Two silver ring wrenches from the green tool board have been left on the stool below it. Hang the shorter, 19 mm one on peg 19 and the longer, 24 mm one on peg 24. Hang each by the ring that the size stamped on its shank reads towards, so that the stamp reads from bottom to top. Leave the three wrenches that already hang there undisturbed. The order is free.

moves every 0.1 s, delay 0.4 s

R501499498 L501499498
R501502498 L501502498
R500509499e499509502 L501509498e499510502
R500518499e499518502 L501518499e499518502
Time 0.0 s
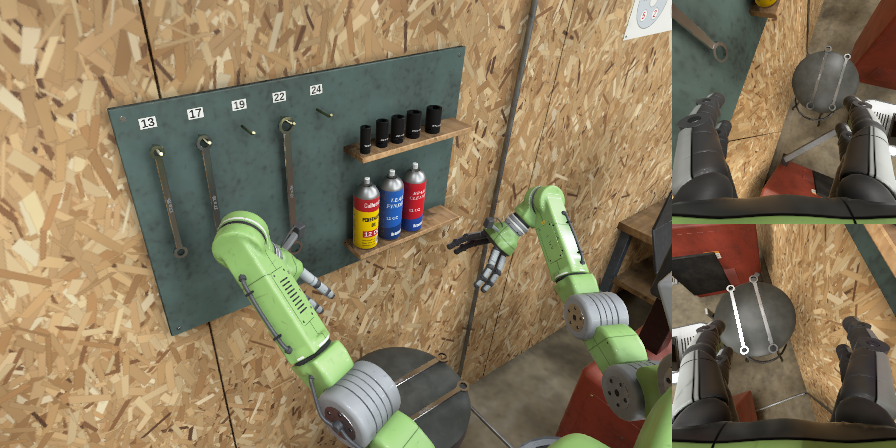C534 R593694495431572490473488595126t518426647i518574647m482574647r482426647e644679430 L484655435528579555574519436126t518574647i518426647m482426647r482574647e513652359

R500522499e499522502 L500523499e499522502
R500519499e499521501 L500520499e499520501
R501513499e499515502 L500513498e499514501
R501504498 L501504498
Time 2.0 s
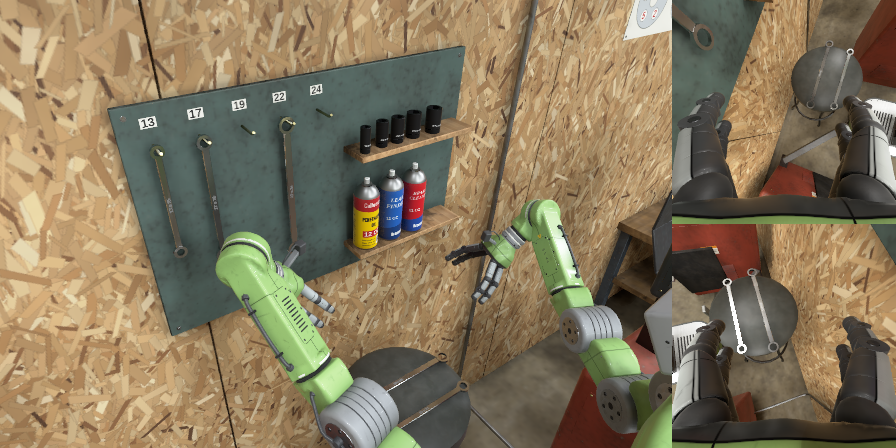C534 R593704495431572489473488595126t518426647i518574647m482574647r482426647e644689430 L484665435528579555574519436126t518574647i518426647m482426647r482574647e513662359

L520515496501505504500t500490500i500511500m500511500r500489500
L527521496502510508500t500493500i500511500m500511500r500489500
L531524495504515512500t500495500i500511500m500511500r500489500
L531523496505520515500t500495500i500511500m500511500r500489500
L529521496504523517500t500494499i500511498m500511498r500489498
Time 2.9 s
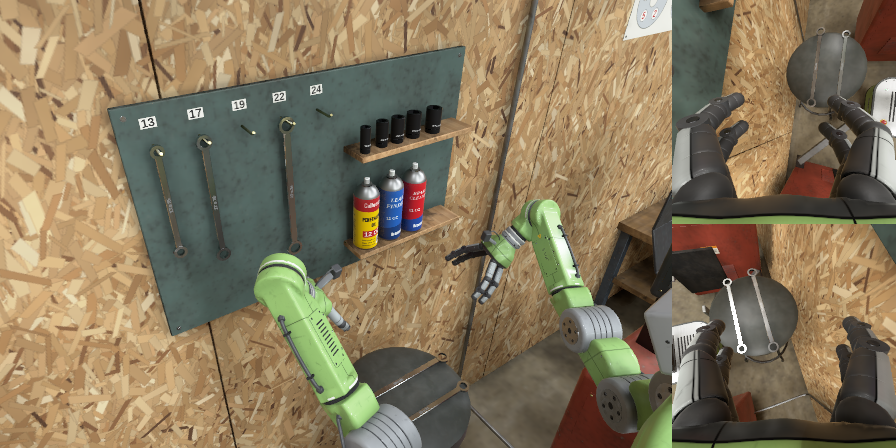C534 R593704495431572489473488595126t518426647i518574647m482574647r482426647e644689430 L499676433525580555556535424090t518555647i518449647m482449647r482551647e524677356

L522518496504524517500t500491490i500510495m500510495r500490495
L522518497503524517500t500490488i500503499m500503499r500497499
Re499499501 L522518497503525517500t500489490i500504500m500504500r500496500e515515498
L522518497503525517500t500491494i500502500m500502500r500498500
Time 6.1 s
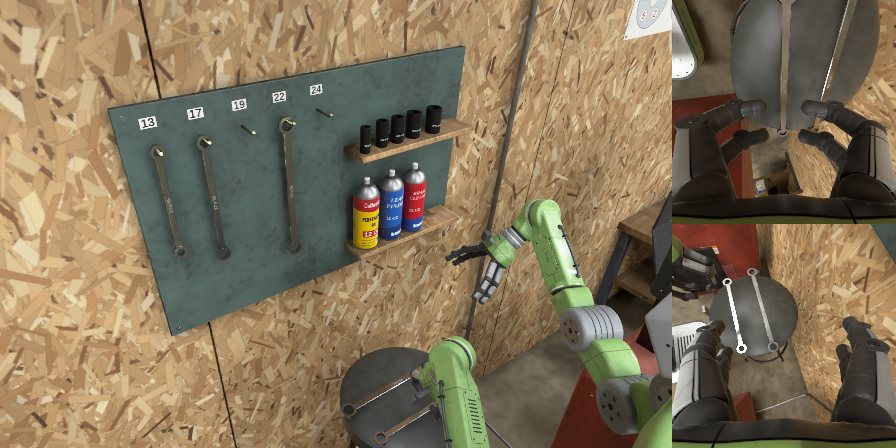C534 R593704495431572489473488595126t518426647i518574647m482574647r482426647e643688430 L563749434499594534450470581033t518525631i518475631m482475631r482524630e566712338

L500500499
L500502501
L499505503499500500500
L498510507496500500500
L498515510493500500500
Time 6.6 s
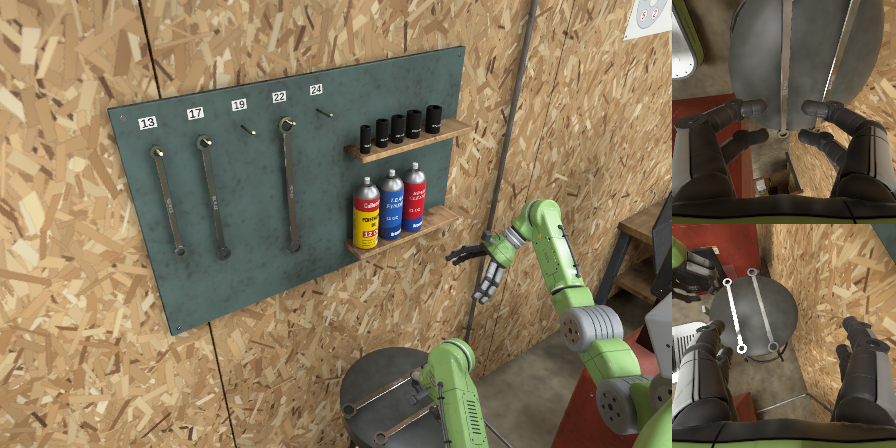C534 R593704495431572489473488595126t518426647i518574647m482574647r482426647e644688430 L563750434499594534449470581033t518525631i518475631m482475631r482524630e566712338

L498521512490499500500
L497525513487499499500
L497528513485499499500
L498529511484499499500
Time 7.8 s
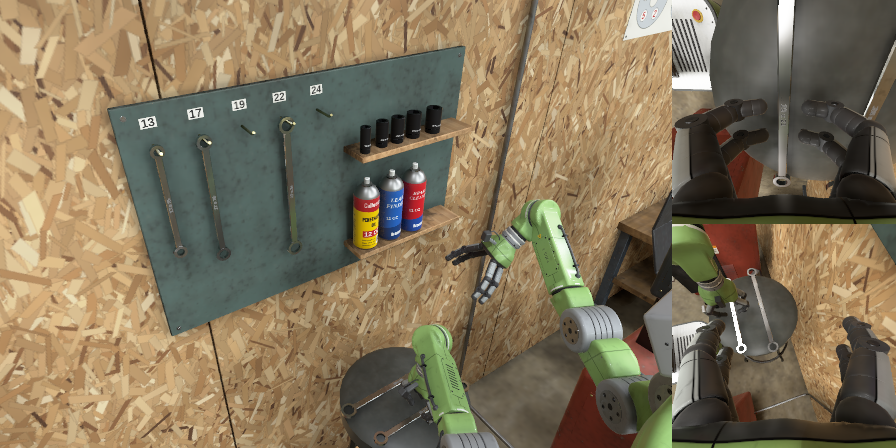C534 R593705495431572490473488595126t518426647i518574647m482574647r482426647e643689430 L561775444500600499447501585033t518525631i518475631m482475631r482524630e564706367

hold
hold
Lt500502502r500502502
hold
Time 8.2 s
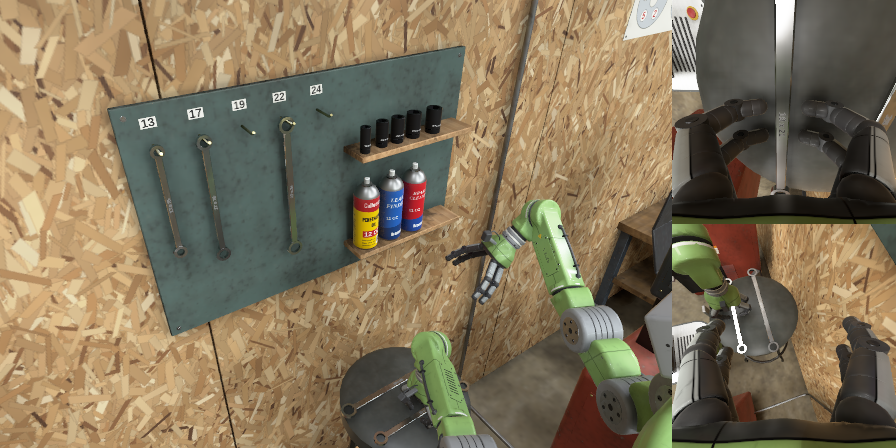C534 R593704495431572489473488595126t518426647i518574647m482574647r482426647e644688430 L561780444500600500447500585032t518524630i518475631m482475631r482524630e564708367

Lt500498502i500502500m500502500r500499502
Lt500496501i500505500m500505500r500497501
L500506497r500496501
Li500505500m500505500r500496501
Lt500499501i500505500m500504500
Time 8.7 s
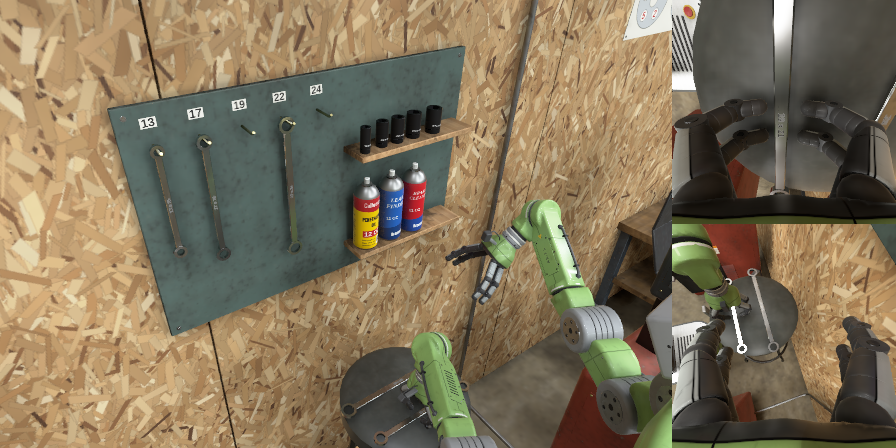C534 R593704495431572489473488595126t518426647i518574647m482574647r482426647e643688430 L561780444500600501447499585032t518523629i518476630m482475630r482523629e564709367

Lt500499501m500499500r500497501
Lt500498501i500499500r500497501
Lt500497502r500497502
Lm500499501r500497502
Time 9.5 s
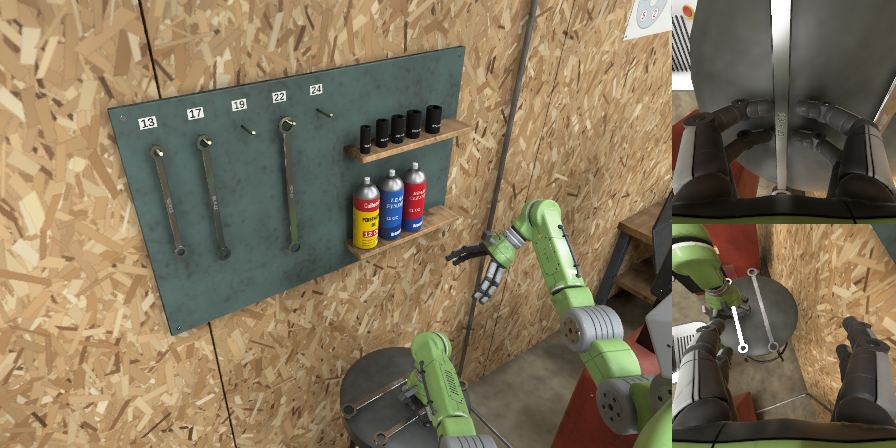C534 R593704495431572489473488595126t518426647i518574647m482574647r482426647e644688430 L561780445500600501447499585019t518516629i518481630m482480630r482515629e564709367

Lr500502501
Lt500498501
hold
Lt500501502
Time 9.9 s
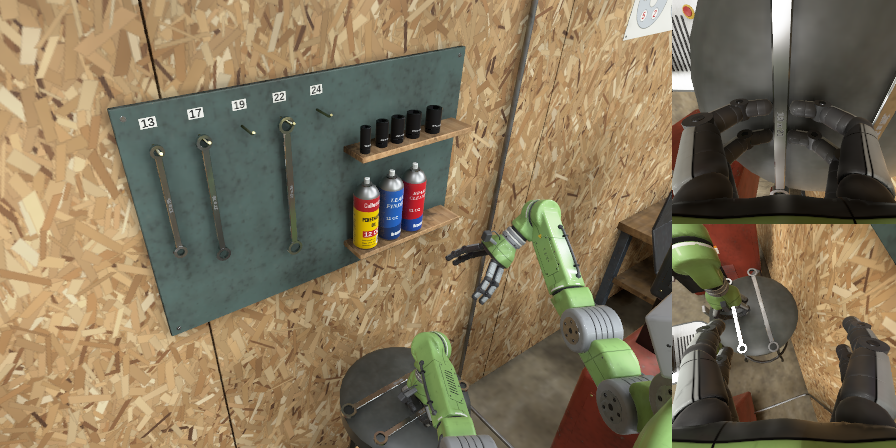C534 R593704495431572490473488595126t518426647i518574647m482574647r482426647e644688430 L561780445500600501447499585016t518513629i518481630m482480630r482511630e564709367

Lt500497497i500511495m500511495r500490495
Lt500489493i500522488m500522488r500479487
Lt500484489i500528481m500528481r500473480
L500504496i500526482
L500501496
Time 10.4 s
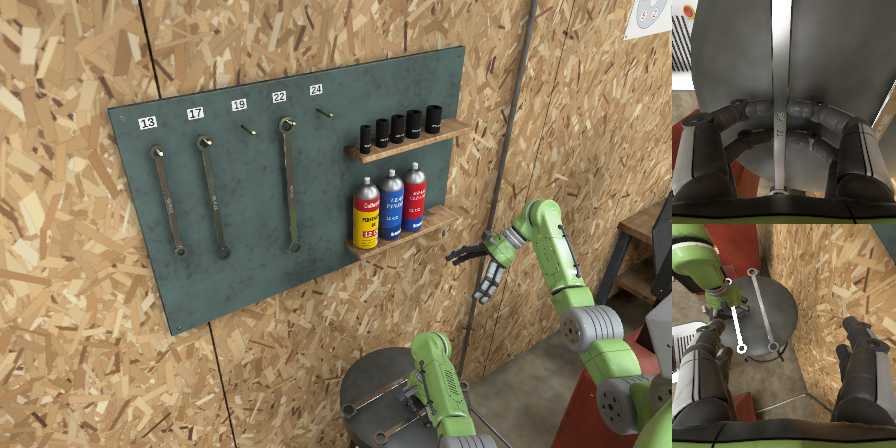C534 R593704495431572489473488595126t518426647i518574647m482574647r482426647e644688430 L561780445500600501447499585014t518511629i518481630m482480630r482511629e564709367

L500497496
L500493497m500526482
L500489498
L500485499
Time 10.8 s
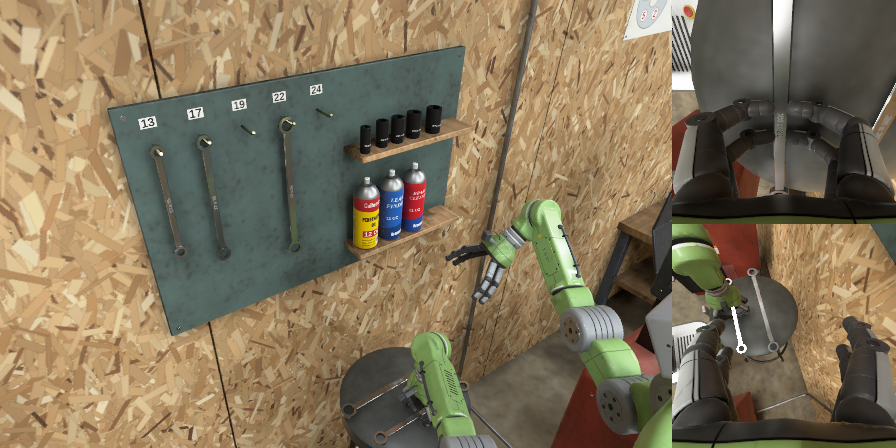C534 R593704495431572489473488595126t518426647i518574647m482574647r482426647e643688430 L561780445500600501447499585011t518510628i518483629m482483629r482510628e564709367

L500483498
L500482499
L500484499
L500487499t500484487r500473478
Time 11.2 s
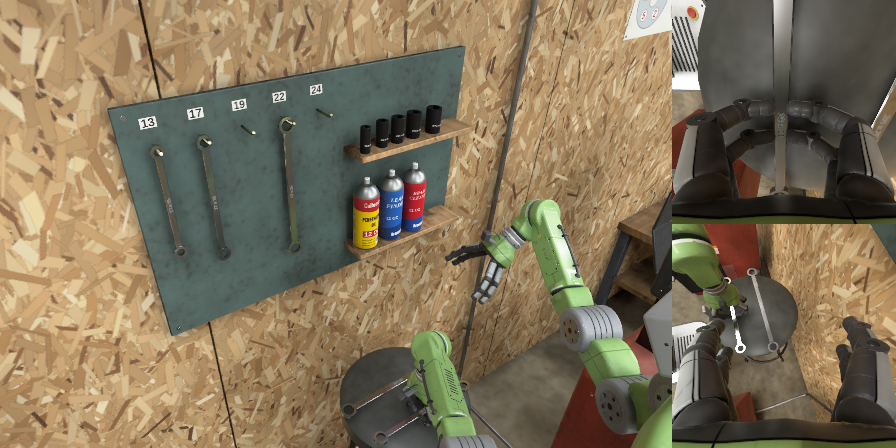C534 R593705495431572489473488595126t518426647i518574647m482574647r482426647e643688430 L561778444500600500447500585010t518510629i518483629m482483629r482510629e564708366

L499491498
hold
hold
hold
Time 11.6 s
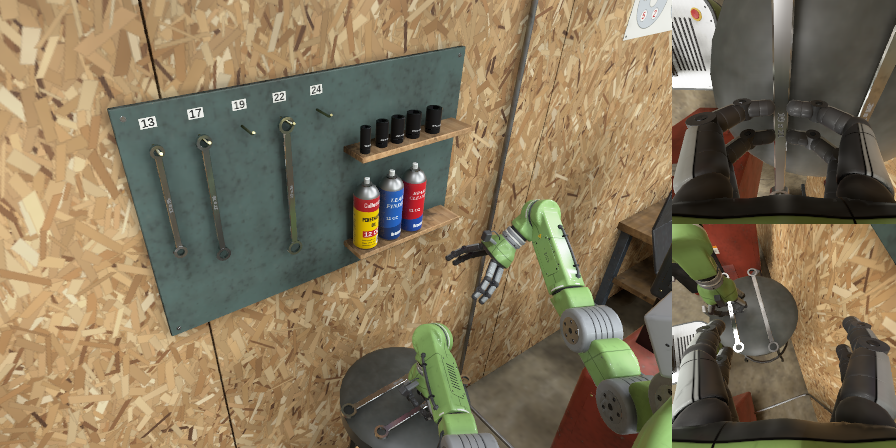C534 R593704495431572489473488595126t518426647i518574647m482574647r482426647e644688430 L561772444500600500447500585010t518510629i518483629m482483629r482510629e564706366

hold
hold
L500498498
hold
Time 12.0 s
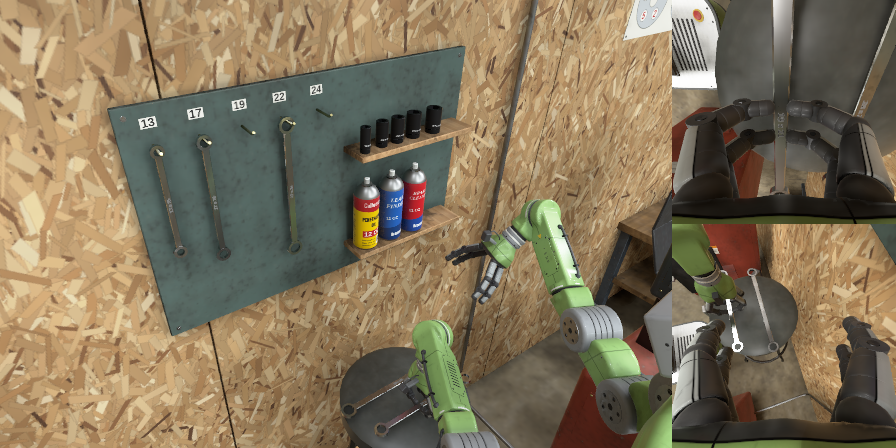C534 R593704495431572489473488595126t518426647i518574647m482574647r482426647e643688430 L561770444500600500447500585010t519510629i518483629m482483629r482510629e564705366

L500498498
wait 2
L500495498
L499489498
L498481498
L497472499
L495462499502498502500
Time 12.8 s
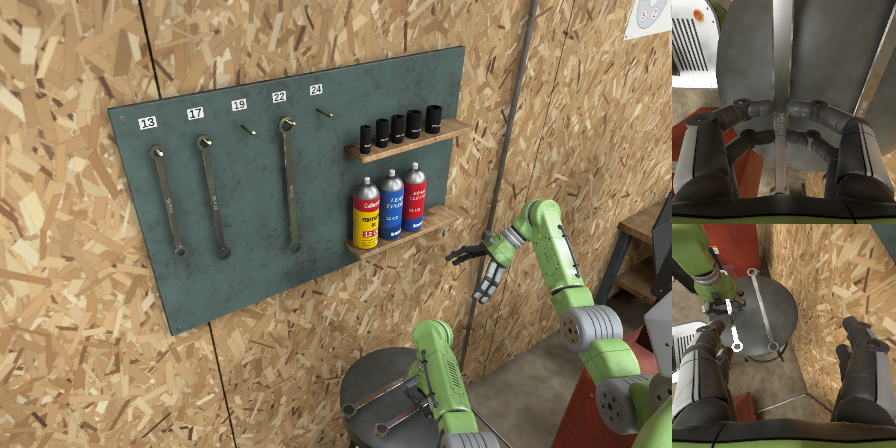C534 R593704495431572489473488595126t518426647i518574647m482574647r482426647e644688430 L561770444500600500447500585010t519510629i518483629m482483629r482510629e564705366

L492455498504495503500i500526483m500526483r500473477
L488451497506491504500
L484450497509488505500
Re500501501 L483454497511487506500e500488486
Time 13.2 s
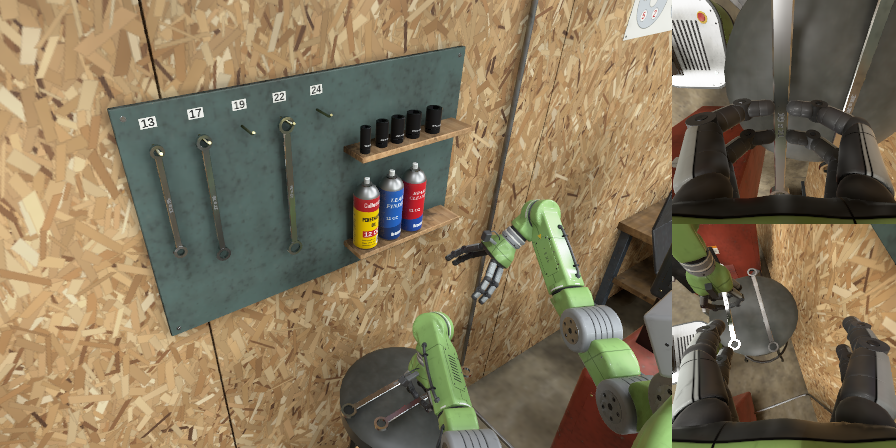C534 R593704495431572489473488595126t518426647i518574647m482574647r482426647e644688430 L561761444500600501447500585010t519510629i518483629m482483629r482510629e564702366

L483460497512486506500
L484464497512486506500
Re500499501 L483467497513486505500e500507491
L482468498514486505500
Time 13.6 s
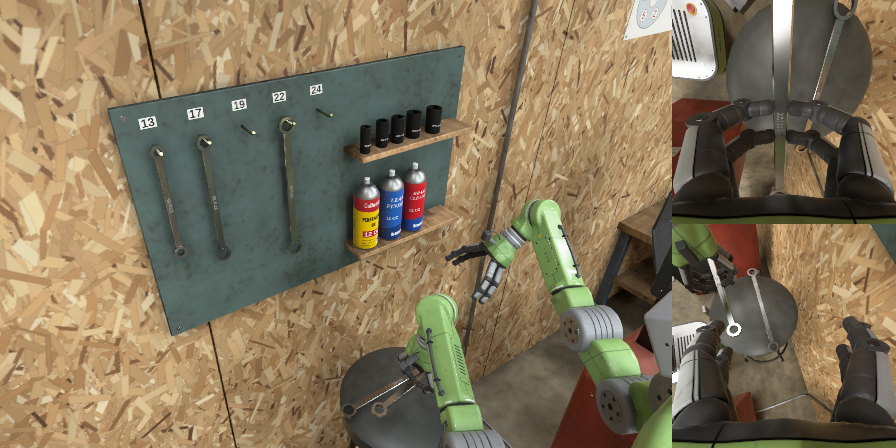C534 R593704495431572489473488595126t518426647i518574647m482574647r482426647e644688430 L555741443493599511436487576010t519510629i518483629m482483629r482510629e564697362

L481469498514486504500
L481468498514487503500
L481469497514488503500
L479470497515488503500
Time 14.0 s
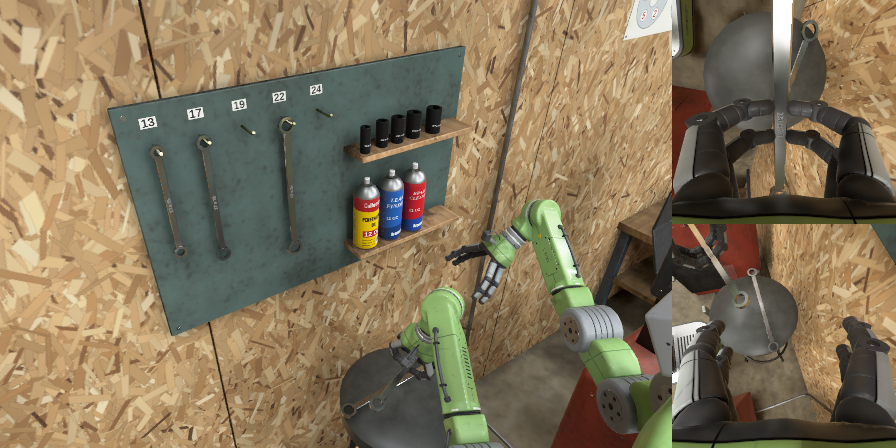C534 R593705495431572489473488595126t518426647i518574647m482574647r482426647e644688430 L548727443482595527425469558010t519510629i518483629m482483629r482510629e564697355

L479471498515488502500
L478471499516488501500
L478471499516488501500
L478472498517489500500
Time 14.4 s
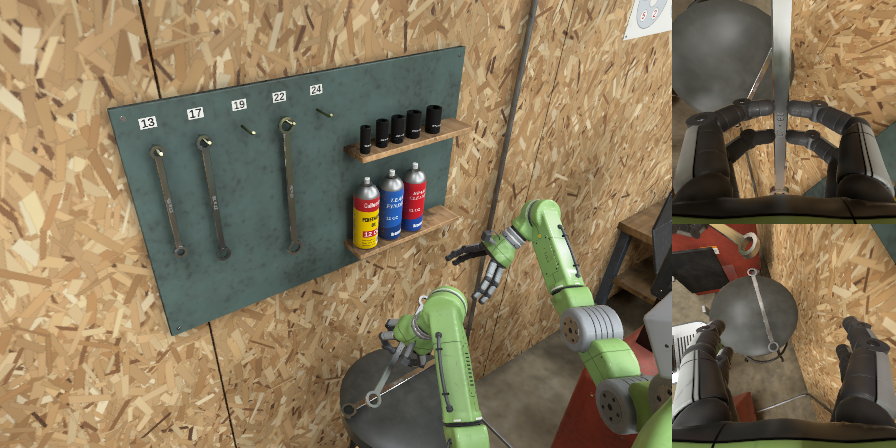C534 R593704495431572489473488595126t518426647i518574647m482574647r482426647e644688430 L539713443470585543417455532010t519509629i518483629m482483629r482510629e563700351

L478472498517490500500
L477472499517490500500
L477472500518490499500
L477472500518491499500
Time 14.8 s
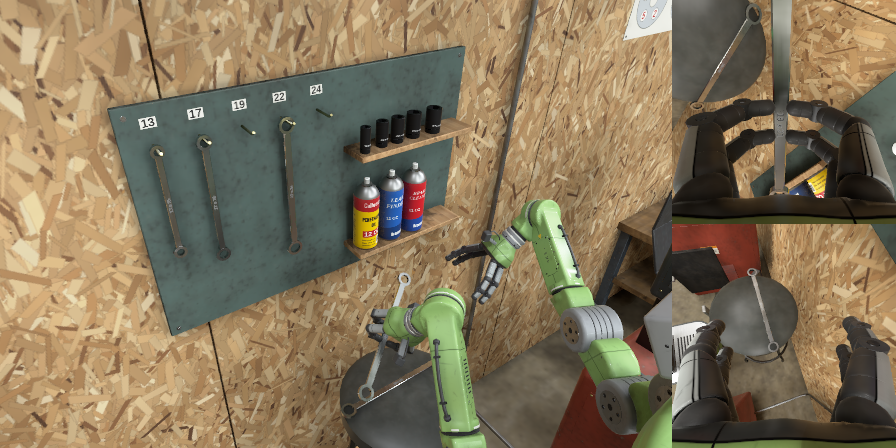C534 R593705495431572489473488595126t518426647i518574647m482574647r482426647e644688430 L530702444462575554414450510010t519509629i518483629m482483629r482510629e562702349

L477473500518492499500
L477472500518493498500
L476473500519493498500r500473476
L476472500519493498500
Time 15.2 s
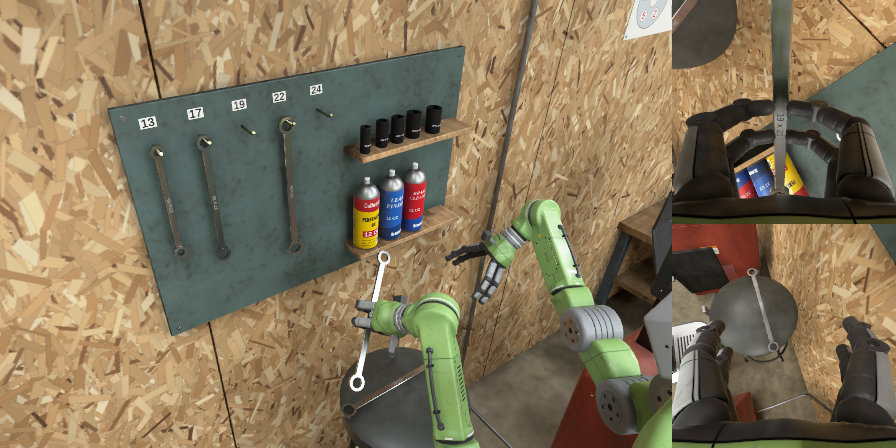C534 R593704495431572489473488595126t518426647i518574647m482574647r482426647e644688430 L521691445455561566414452485010t519509629i518483629m482483629r482510629e560706348

L476473501519494497500
L477473502519495497500
L477473503520496497500
L477472503520496497500
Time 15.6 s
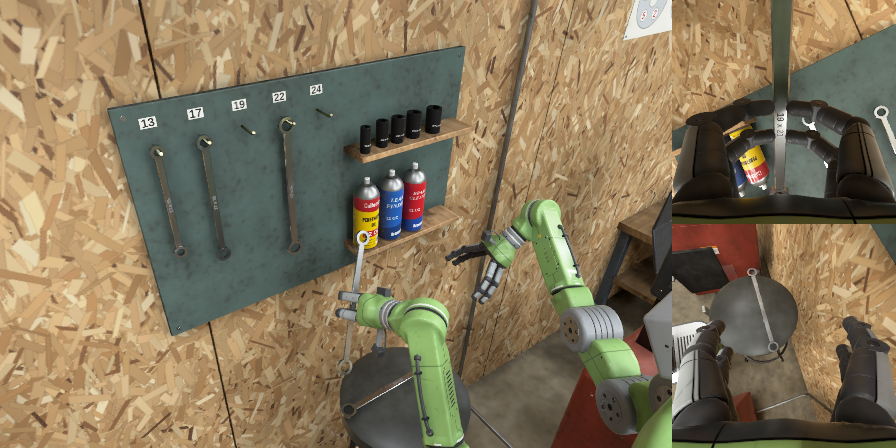C534 R593704495431572489473488595126t518426647i518574647m482574647r482426647e644688430 L511680446449544574415460465010t519509629i518483629m482483629r482510629e557708349

L476470503520497497500
L474467506519498497500
L472463508518498497500
L473460510515499497500
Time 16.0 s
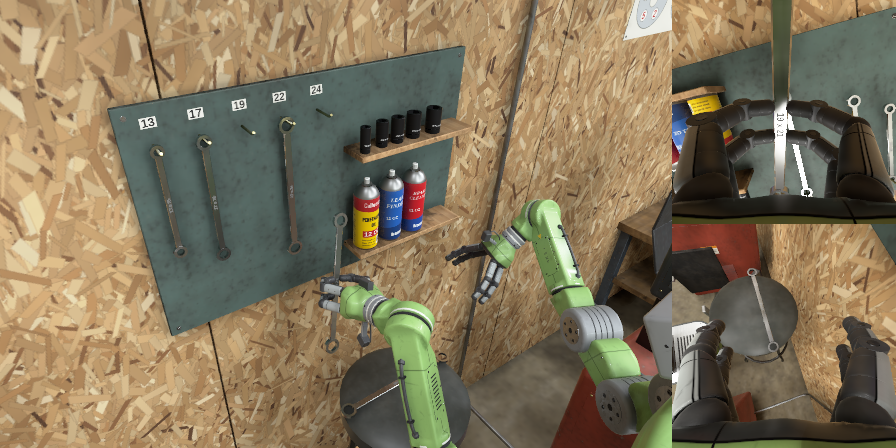C534 R593704495431572489473488595126t518426647i518574647m482574647r482426647e644688430 L501668448445525580417477450010t519509629i518483629m482483629r482510629e553711350

L476461511511500498500
L481465510507500500500
L487472509
L493480506501500500500
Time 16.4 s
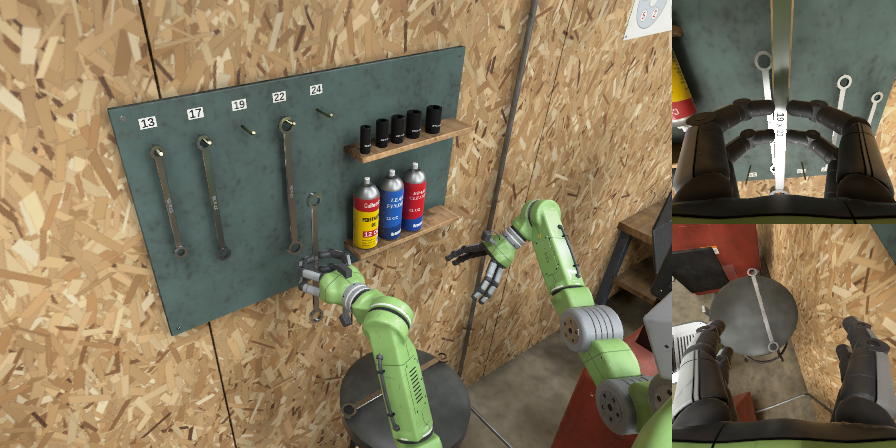C534 R593704495431572490473488595126t518426647i518574647m482574647r482426647e644688430 L490654452443507582418495443010t519509629i518483629m482483629r482510629e547710355

L497487503
L499494501
hold
hold
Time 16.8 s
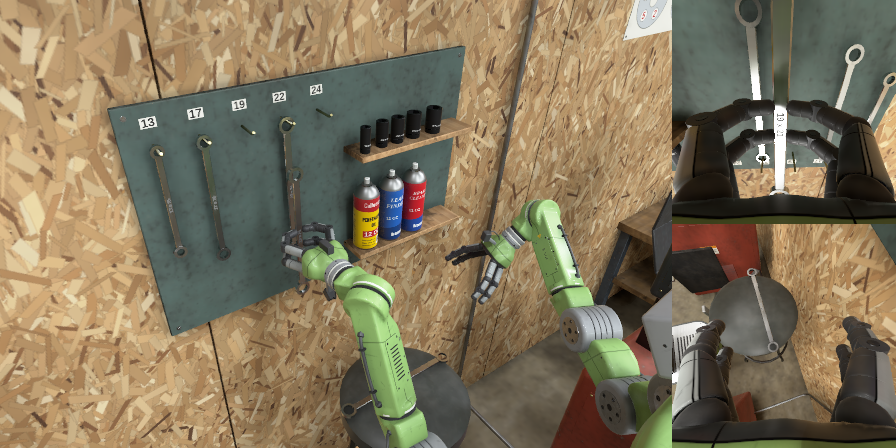C534 R593704495431572490473488595126t518426647i518574647m482574647r482426647e644688430 L483641457443500582418500443010t519509629i518483629m482483629r482510629e541702361

L500499498
L500498498
L498496498
L496494497
L492490497
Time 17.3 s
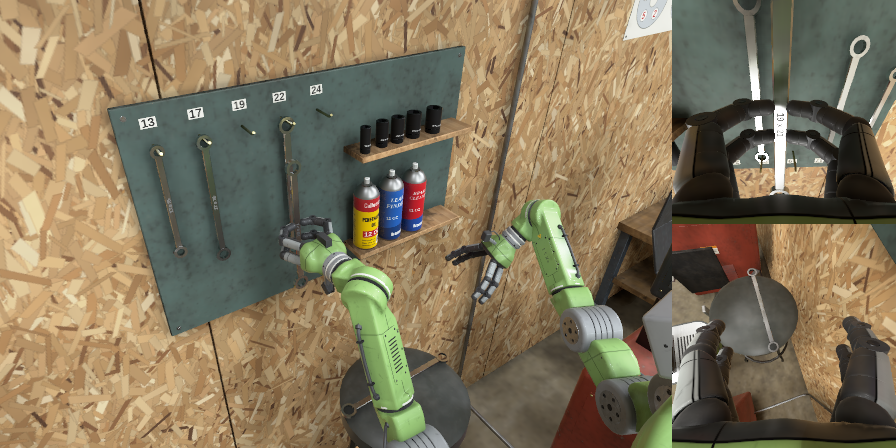C534 R593704495431572489473488595126t518426647i518574647m482574647r482426647e644688430 L482639458443500582418501443010t519509629i518483629m482483629r482510629e540699363

L487485497
L482479498
L478476500
L475476504i500526484m500526484r500473475
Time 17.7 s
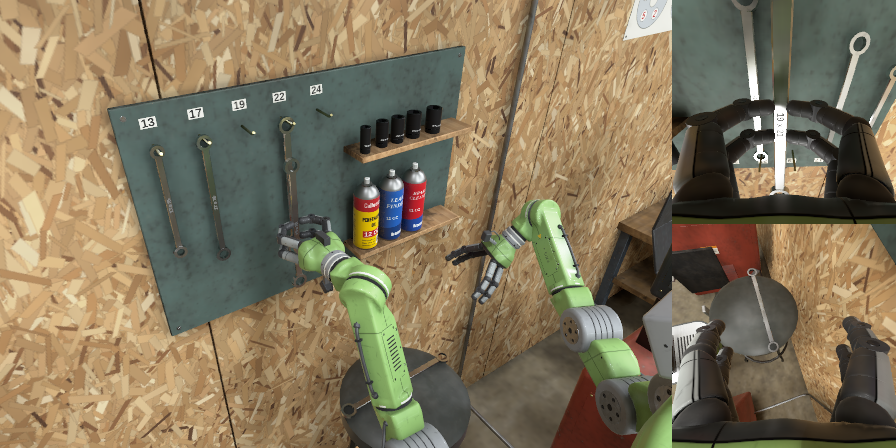C534 R593704495431572489473488595126t518426647i518574647m482574647r482426647e644688430 L481637457443500582418500443010t519509629i518483629m482483629r482510629e539697364

L475480510
L479487513
L485494515
L489498514
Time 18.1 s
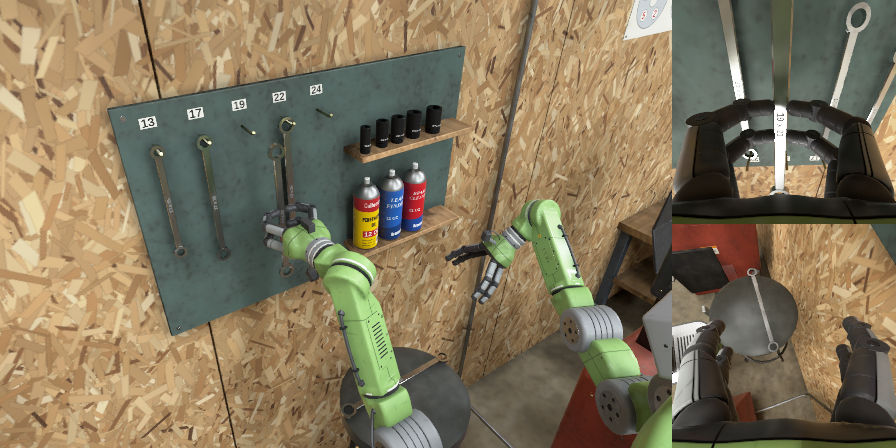C534 R593704495431572490473488595126t518426647i518574647m482574647r482426647e644688430 L473629458443501582418501443010t519509629i518483629m482483629r482510629e534691366

L491499513
L492501512
L493502511
L493502510
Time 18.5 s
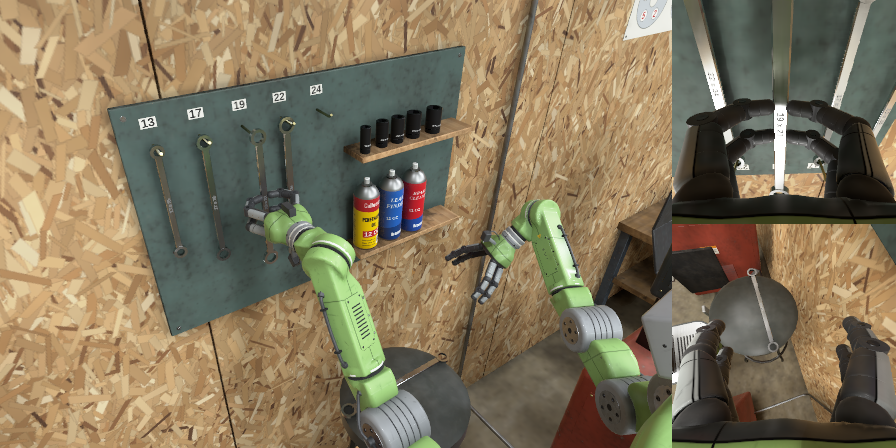C534 R593704495431572490473488595126t518426647i518574647m482574647r482426647e644688430 L465625465443501582418500443010t519509629i518483630m482483630r482510629e529683369

L493501510
L494501509
L495502507
L497503504
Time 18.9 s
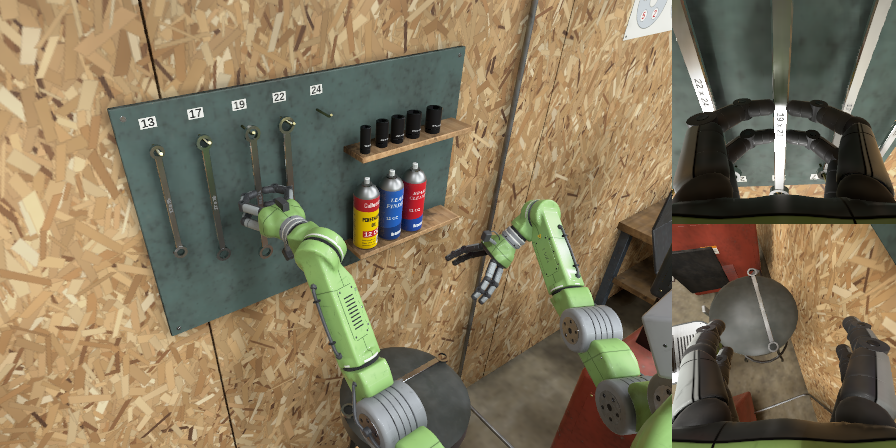C534 R593704495431572490473488595126t518426647i518574647m482574647r482426647e644688430 L462626470443501582418500443010t519509629i518483630m482483630r482510629e528679372

L498504501
hold
hold
hold
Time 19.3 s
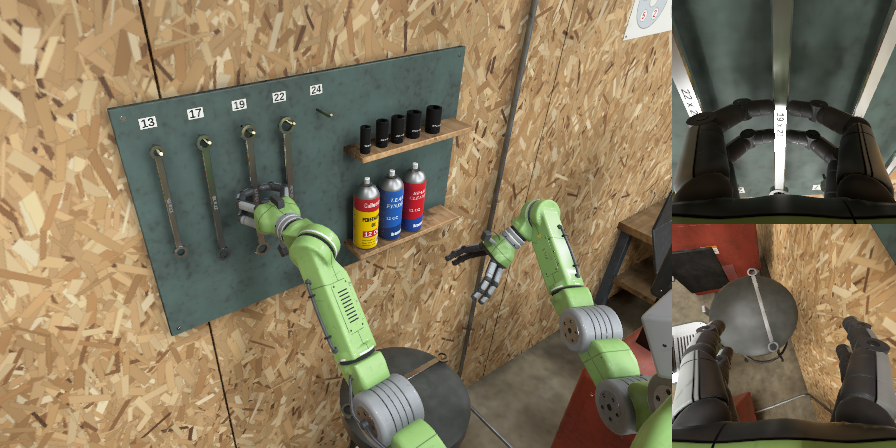C534 R593705495431572489473488595126t518426647i518574647m482574647r482426647e644688430 L459627475443501582418500443010t519509629i518483630m482483630r482510629e527677373

hold
L500501498t500492494i500515493m500515493r500484489
Lt500500499i500501500m500501500r500499500
Lt500501500i500499500m500499500r500501500
Lt500502500i500498500m500498500r500502500
Lt500503500i500497500m500498500r500502500
Lt500509501i500493500m500493500r500510500
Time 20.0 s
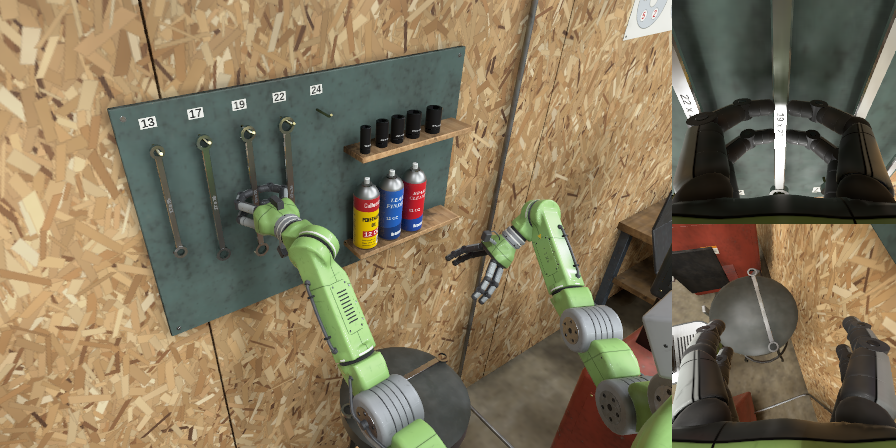C534 R593704495431572489473488595126t518426647i518574647m482574647r482426647e644688430 L459628475443500582418500443010t519510629i518483630m482483630r482510629e526677374

Lt500512501i500491500m500491500r500513500
Lt500510502i500494500m500494500r500511501
Li500498500m500499500
Li500501500
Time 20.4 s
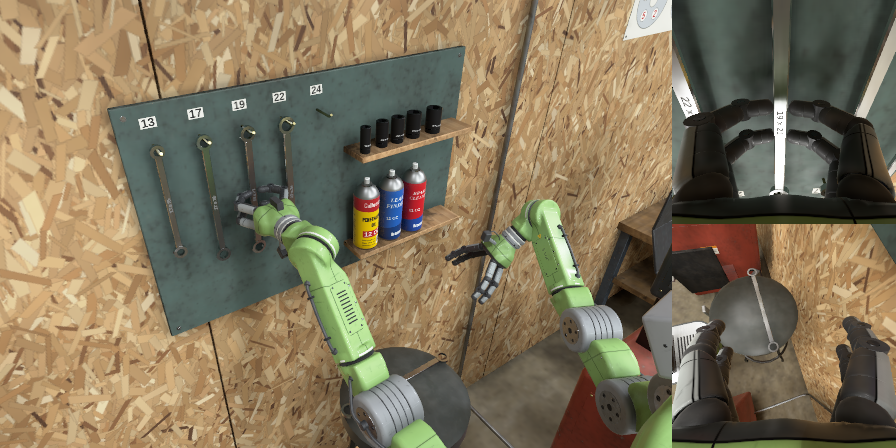C534 R593705495431572489473488595126t518426647i518574647m482574647r482426647e644688430 L459628475443501582418501443018t519514629i518480630m482480630r482513630e526678374

hold
hold
L501499497
L502499495
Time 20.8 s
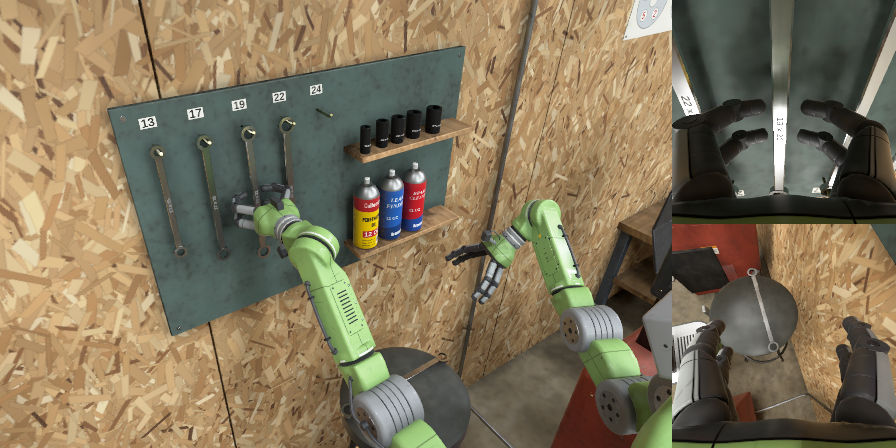C534 R593704495431572489473488595126t518426647i518574647m482574647r482426647e644688430 L459628475443500582418501443034t519524631i518474630m482475630r482524630e526678373

L505499491
L508500486
L511499480
L514500476
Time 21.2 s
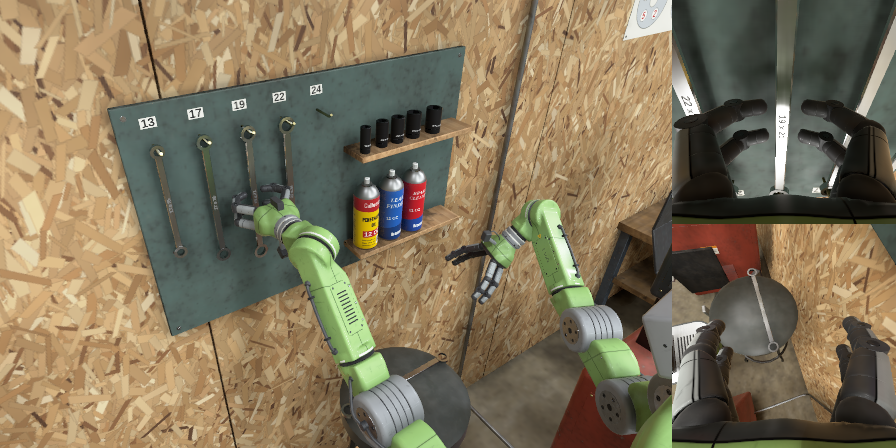C534 R593704495431572489473488595126t518426647i518574647m482574647r482426647e644688430 L459628475443500582418501443033t519524631i518475630m482476630r482524630e526678373

L516501472
L517503471
L515504474
L512504479
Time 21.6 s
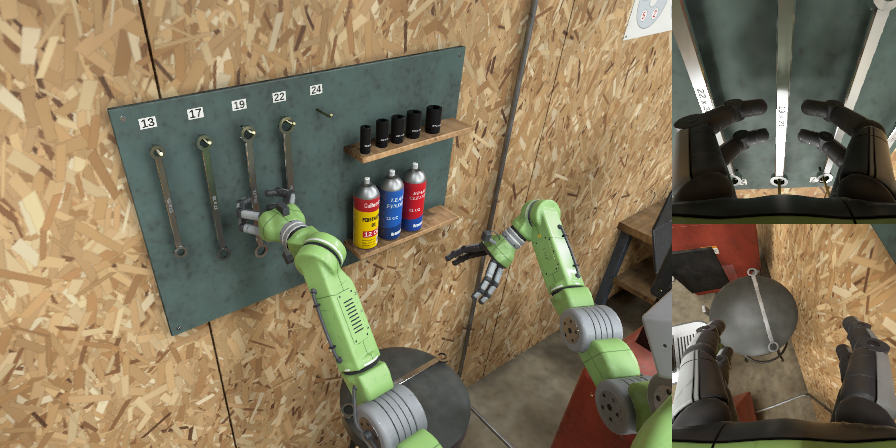C534 R593704495431572489473488595126t518426647i518574647m482574647r482426647e644688430 L462628469443500582418500443033t519524631i518475630m482476630r482524630e528682371

L509503484
L505503489
L503502494
hold
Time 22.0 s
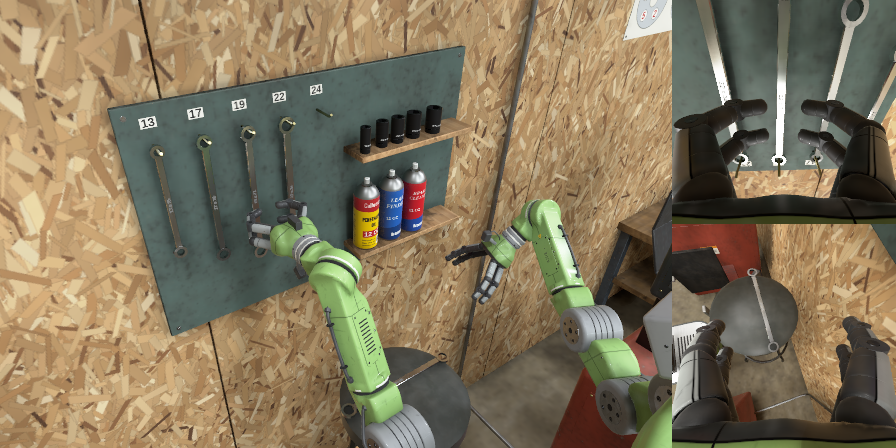C534 R593704495431572489473488595126t518426647i518574647m482574647r482426647e644688430 L469630458443500582418501443033t519524631i518475630m482476630r482524630e531689366

hold
L500499498
hold
hold
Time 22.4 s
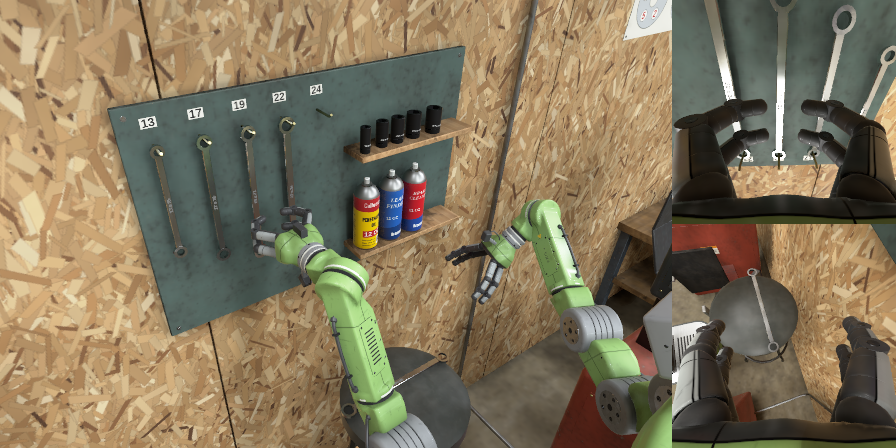C534 R593704495431572489473488595126t518426647i518574647m482574647r482426647e644688430 L471631455443500582418500443033t519524631i518475630m482476630r482524630e532692364

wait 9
R498501495t500503500i500498500m500498500r500502500 L501499496
R495503492t500508500i500492500m500492500r500508500 L503499493
R490507485501500499500t500512500i500488500m500488500r500512500 L506500488
R485510479503500498500t500510500i500489500m500489500r500511500 L509501483
R479515472507499494500t500507500i500489500m500489500r500510500 L511503477498500499500
R473519466510498491500t500505500i500489500m500489500r500511500 L513504472496499498500
R469523462512498489500t500505500i500489500m500489500r500511500 L513507470493499495500
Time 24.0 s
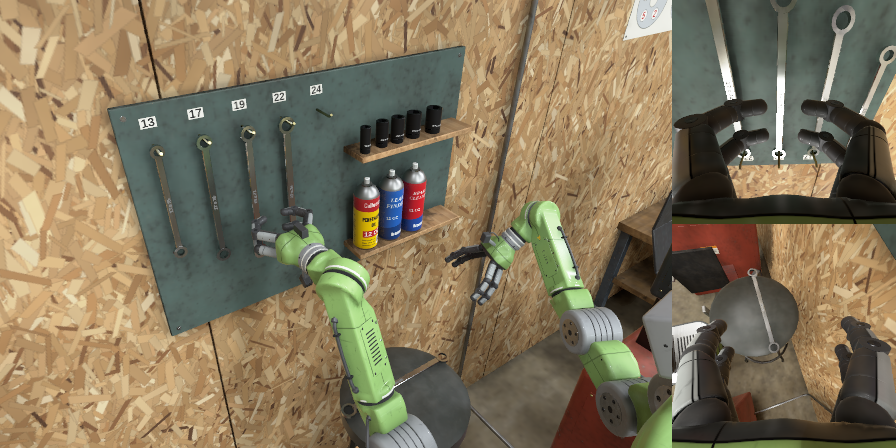C534 R592705494431572490473488596124t518430647i518570647m482570647r482430647e643690429 L472631454443500582418501443033t519524631i518475630m482476630r482524630e532693364

R468527461513498487500t500506500i500489500m500489500r500511500 L512509471489499492500
R468529463514497486500t500507500i500489496m500489496r500511496 L511512472486499490500
R467532465513497485500t500508499i500489491m500489491r500511491 L509516473484499489500
R467535468513497485500t500509499i500488485m500488485r500512486 L507520474483498488500
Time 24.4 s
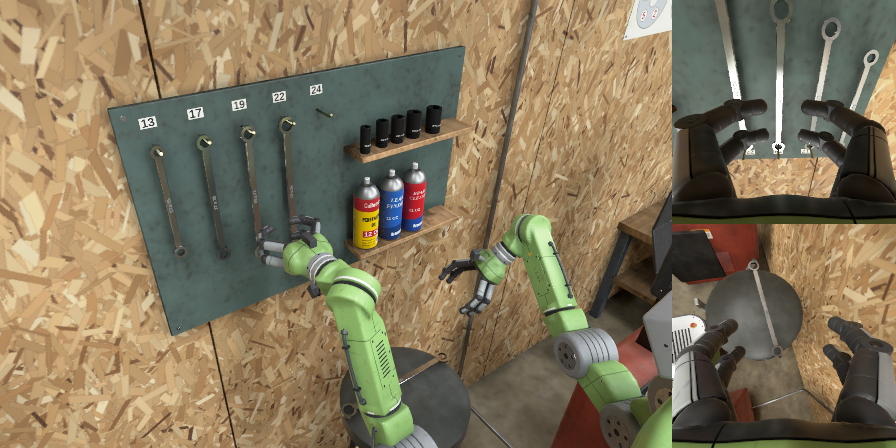C534 R582713482439579497470480593095t518443647i518553647m482553647r482446647e636702416 L477633444442504582418500442033t519524631i518475630m482476630r482524630e535696359

R469537471512497485500t500509496i500489488m500489488r500511488 L505523475483498488500
R472539477511496486500t500509492i500490492m500490492r500511492 L503525477483498488500
R475539483509497488500t500509489i500497498m500497498r500505497 L501526480484499489500
R481534491506498491500t500511488i500497499m500497499r500503499 L500525483485499489500e497488497
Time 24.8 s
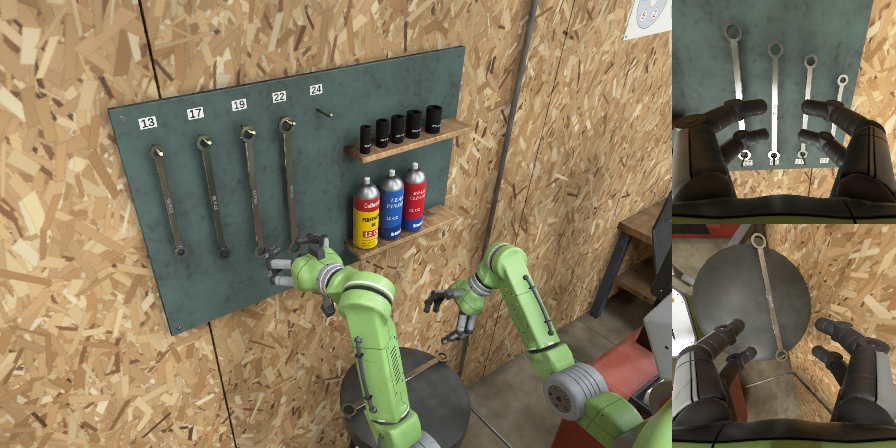C534 R571724469453588510463470588074t518450647i518540643m482540643r482460643e629711405 L481638434443524579419500442033t519524631i518475630m482476630r482524630e536692356

R487529497504499495500t500510492i500496500m500496500r500503500e495507497 L499524485486498490500e496489499
R493520501t500508496 L498523488487498492500e496492499
R497512501501500500500t500502501i500499499m500499499r500501499 L498522489489499493500e496497499
R500505501i500491496m500491496r500510496 L498520490493500495500
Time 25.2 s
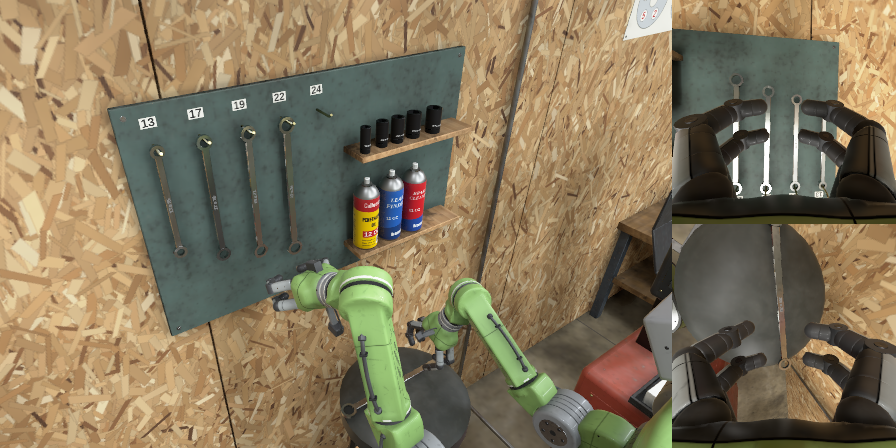C534 R559740460471593523453465581049t518463639i518528631m482528631r482473631e622720396 L482649424448550569420499440033t519524631i518475630m482476630r482524630e536686353

R501501500t500502499i500499500m500499500r500501500 L498516492496500497500
Ri500501501m500501501r500499501 L499512494
L500508496
Rt500501500 L500504498499500500500
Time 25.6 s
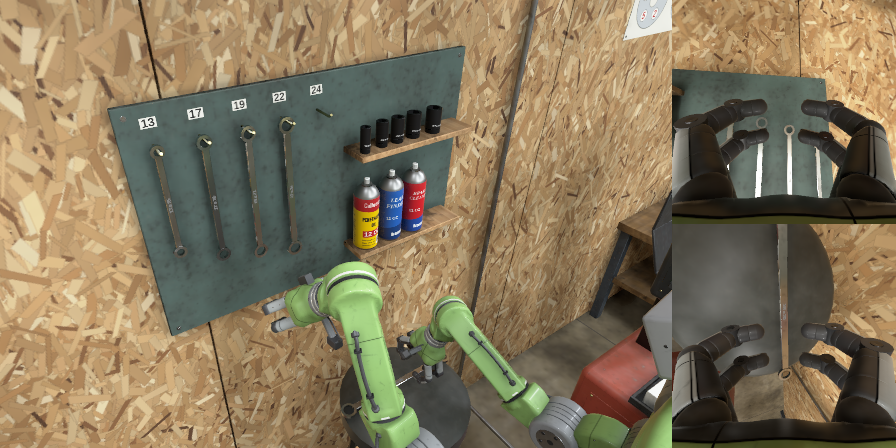C534 R555750460475593525450465579036t518473631i518525631m482525631r482475631e620723394 L481660419453567558421498438033t519524631i518475630m482476630r482524630e535684352

hold
hold
hold
hold
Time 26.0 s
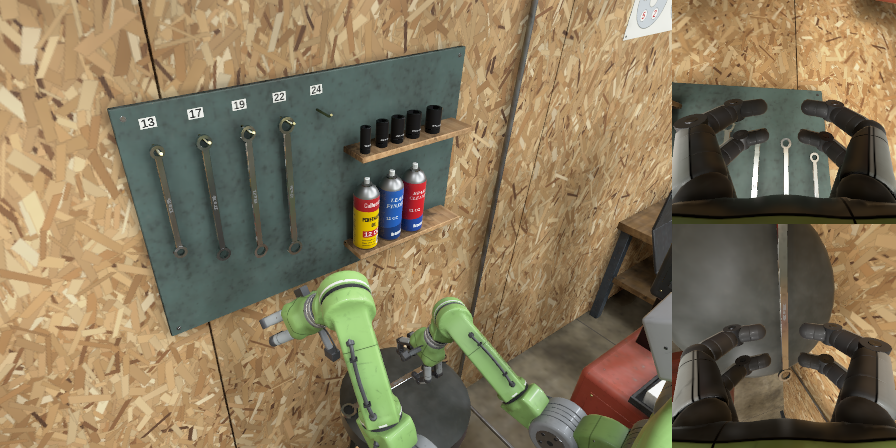C534 R555750460475593526450465579032t518475630i518524630m482524630r482477630e620723394 L480666416455570555421498439033t519524631i518475630m482476630r482524630e534687350

hold
R502498499 L503498499
hold
L502499500
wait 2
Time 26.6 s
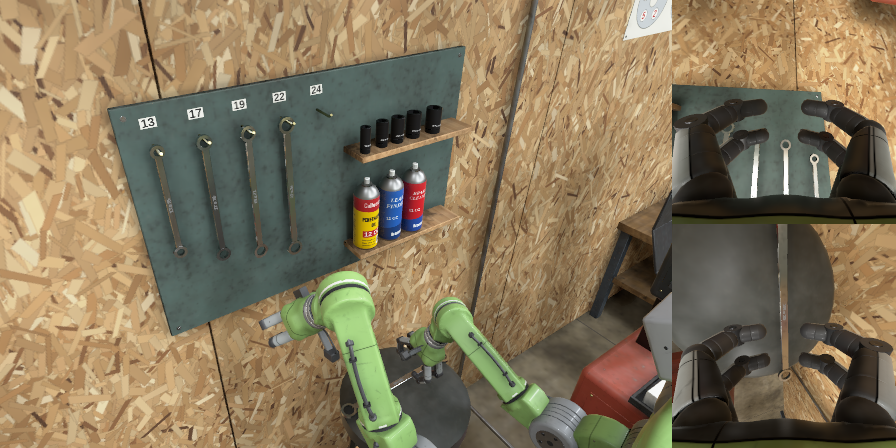C534 R555750460475593526450465579033t518475631i518524630m482524630r482476630e620723394 L480666416455571555421498439033t519524631i518475630m482476630r482524630e534687350

R499502500
R497506502499500499500
R494511505497500497500
R491515507495500495500
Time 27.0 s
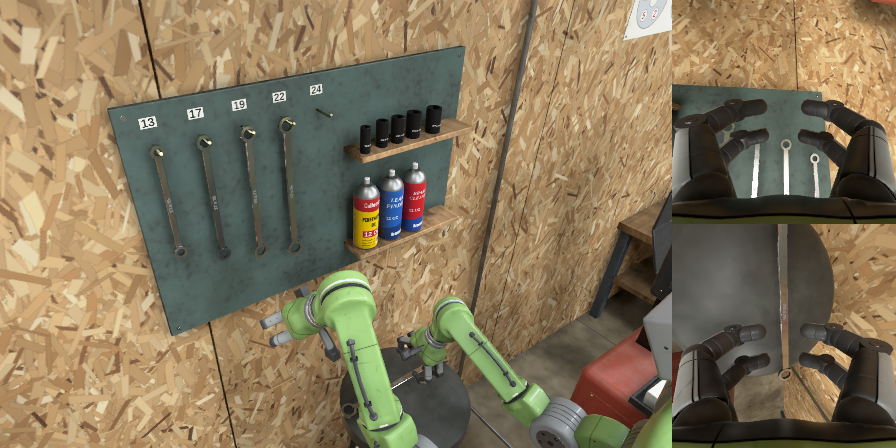C534 R555750460475593526450465579033t518475631i518524630m482524630r482476630e621723394 L480666416455571555421498439033t519524631i518475630m482476630r482524630e534687350

R489520508492500493500
R489523509490501491500
R490527510489501489500
R491529509489501488500
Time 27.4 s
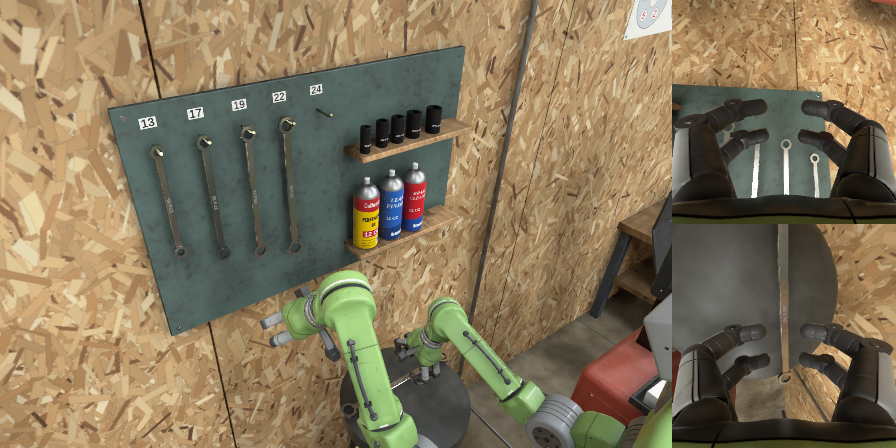C534 R554753461478595523449469580033t518475631i518524630m482524630r482476630e619722395 L480666416455571555421498439033t519524631i518475630m482476630r482524630e534687350

R493530506491500491500
R494528504493500494500
R497525502
R499519501
